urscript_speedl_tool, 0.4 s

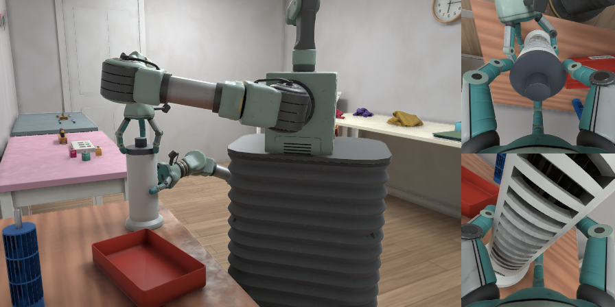R -288 362 1154, -69 14 -71, -72 0 70, 106, tips 0 -75 146, 46 27 146, -47 29 146. L -272 234 1137, 0 100 0, 92 0 -40, 89, tips 0 52 146, 46 -26 146, -45 -27 146. Base. Camera 1224, 0 22 98, 100 0 0

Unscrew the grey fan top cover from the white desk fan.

speedl(in_tool([0.000, 0.000, 0.000, 0.00, 0.00, 0.00]), a=5) # right
rq_move(121) # right
set_thumb([0.000, 0.078, -0.013]) # right
set_index([-0.074, -0.050, -0.039]) # right
set_middle([0.075, -0.052, -0.039]) # right
speedl(in_tool([0.001, -0.001, 0.000, 0.00, 0.00, -0.22]), a=5) # left
rq_move(131) # left
set_thumb([0.000, -0.089, -0.025]) # left
set_index([-0.106, 0.061, -0.050]) # left
set_middle([0.104, 0.062, -0.047]) # left
set_base([0.000, 0.000, 0.000])
